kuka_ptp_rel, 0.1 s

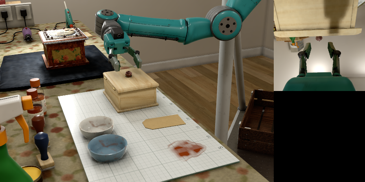R joints 60 35 64 72 -107 93, 795 -444 109, 67 66 -34, -70 71 0, 54. Camera 1610 -18 401, -83 -41 -38, -43 90 -4

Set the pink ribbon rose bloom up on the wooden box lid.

PTP_REL {A1 -0.36, A2 0.32, A3 2.66, A4 -2.11, A5 -1.13, A6 2.14}
